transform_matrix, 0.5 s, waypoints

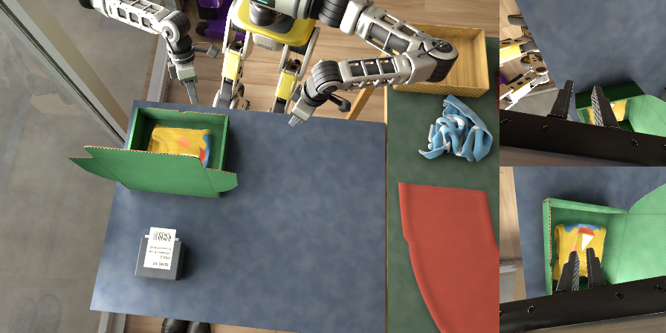R 406 -66 218, 40 30 -87, 70 52 50, 12. L 356 228 228, 12 -19 -97, 98 -13 15, 29. Base. Camera 819 286 1220, -27 -12 -96, -39 92 0
right matrix: -0.595 0.698 0.400 0.406 0.804 0.515 0.297 -0.066 0.001 0.498 -0.867 0.218; gripper: 0.012
left matrix: 0.156 0.981 0.119 0.356 0.973 -0.132 -0.188 0.228 -0.169 0.145 -0.975 0.228; gripper: 0.029
base: 0.000 0.000 0.000

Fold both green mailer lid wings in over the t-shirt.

right matrix: -0.434 0.775 0.459 0.431 0.901 0.373 0.222 -0.123 0.001 0.510 -0.860 0.246; gripper: 0.008
left matrix: 0.031 0.993 0.113 0.419 0.953 0.005 -0.304 0.223 -0.303 0.117 -0.946 0.281
